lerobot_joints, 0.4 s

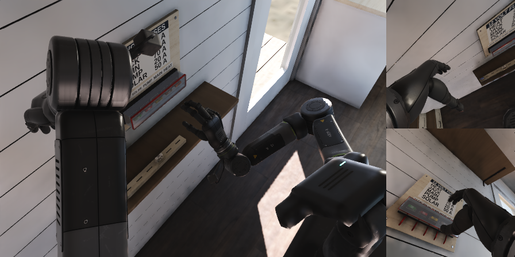R joints 72 58 -95 122 -68 -82 116, 531 -211 181, 100 1 3, -3 -1 100, 69, tips 15 5 124, 24 89 126, 6 89 125, -10 40 66, -21 39 60. L joints 156 23 -99 60 -71 101 -142, 453 150 505, 0 0 -100, -100 0 0, 96, tips 15 12 123, 21 -106 124, 4 -106 125, -13 -107 122, -28 -104 102. Torso joints 236. Base. Camera 127 289 906, 38 -51 -77, -79 -61 1
{"right_j1.pos": 71.6, "right_j2.pos": 57.7, "right_j3.pos": -94.9, "right_j4.pos": 121.8, "right_j5.pos": -67.9, "right_j6.pos": -82.1, "right_j7.pos": 115.7, "right_grip.pos": 72, "right_thumb_x.pos": 14.9, "right_thumb_y.pos": 4.8, "right_thumb_z.pos": 124.2, "right_index_x.pos": 24.2, "right_index_y.pos": 88.6, "right_index_z.pos": 125.6, "right_middle_x.pos": 6.3, "right_middle_y.pos": 88.5, "right_middle_z.pos": 125.1, "right_ring_x.pos": -9.8, "right_ring_y.pos": 39.8, "right_ring_z.pos": 65.8, "right_little_x.pos": -21.4, "right_little_y.pos": 38.7, "right_little_z.pos": 60.0, "left_j1.pos": 156.1, "left_j2.pos": 22.7, "left_j3.pos": -98.9, "left_j4.pos": 60.2, "left_j5.pos": -71.1, "left_j6.pos": 101.3, "left_j7.pos": -142.3, "left_grip.pos": 100, "left_thumb_x.pos": 15.1, "left_thumb_y.pos": 12.0, "left_thumb_z.pos": 123.1, "left_index_x.pos": 21.1, "left_index_y.pos": -105.6, "left_index_z.pos": 124.2, "left_middle_x.pos": 4.0, "left_middle_y.pos": -106.2, "left_middle_z.pos": 125.3, "left_ring_x.pos": -12.5, "left_ring_y.pos": -106.9, "left_ring_z.pos": 121.5, "left_little_x.pos": -28.1, "left_little_y.pos": -104.4, "left_little_z.pos": 102.2, "t1.pos": 235.7, "forward.pos": 0.0, "left.pos": 0.0, "turn_left.pos": 0.0}

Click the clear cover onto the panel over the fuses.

{"done": true}
